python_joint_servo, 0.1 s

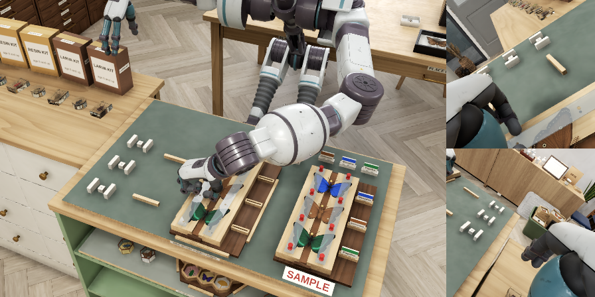R joints 36 86 36 130 87 -91 38, 540 -428 233, 0 0 -100, 100 0 0, 119, tips 21 -14 152, 30 130 154, 6 130 155. L joints 123 20 -78 54 113 -77 -58, 919 10 44, -2 0 -100, 1 100 0, 5, tips 24 -40 133, 27 -75 135, 9 -55 84. Torso joints 274. Base. Camera 1681 392 988, -69 -28 -67, -38 93 0
right.servo_j([0.633, 1.502, 0.620, 2.267, 1.510, -1.583, 0.655])
right.gripper.move(0.119)
right.move_thumb(0.021, -0.014, 0.152)
right.move_index(0.030, 0.130, 0.154)
right.move_middle(0.006, 0.130, 0.155)
left.servo_j([2.148, 0.344, -1.369, 0.946, 1.975, -1.352, -1.019])
left.gripper.move(0.005)
left.move_thumb(0.024, -0.040, 0.133)
left.move_index(0.027, -0.075, 0.135)
left.move_middle(0.009, -0.055, 0.084)
torso.move(0.274)
base.move(0.000, 0.000, 0.000)

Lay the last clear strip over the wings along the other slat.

left.servo_j([2.142, 0.345, -1.367, 0.948, 1.973, -1.348, -1.024])
left.gripper.move(0.002)
left.move_thumb(0.025, -0.042, 0.132)
left.move_index(0.027, -0.074, 0.135)
